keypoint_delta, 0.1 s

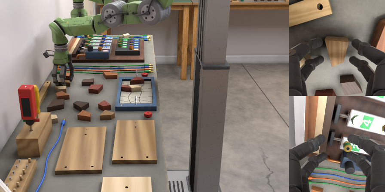R -364 550 2154, 0 100 0, 96 0 26, 38, tips 19 -27 147, 18 27 146, -18 27 146, -18 -27 146. L -378 656 1695, 0 100 0, 26 0 96, 50, tips 18 33 147, 18 -33 147, -18 -33 147, -18 33 147. Base. Camera 679, 0 40 92, 100 0 0

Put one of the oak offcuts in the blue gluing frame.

R500500500496500499504500501t500500500i500500500m500500500r500500500 L500500500499500497501500505t500497500i500503500m500503500r500497500 B500500500
